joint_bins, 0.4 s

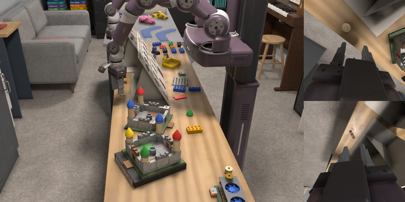R joints 3 40 21 80 5 46 43, 496 -196 184, -10 7 -99, -75 -66 3, 34. L joints -15 52 25 75 0 28 -134, 494 74 79, 0 0 -100, -52 86 0, 48. Torso joints 802. Base. Camera 409 1455 770, -5 -87 -48, -100 6 0

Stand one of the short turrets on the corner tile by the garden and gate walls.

147 187 120 78 126 128 102 92 108 133 129 125 125 124 132 129 128 128 128 128
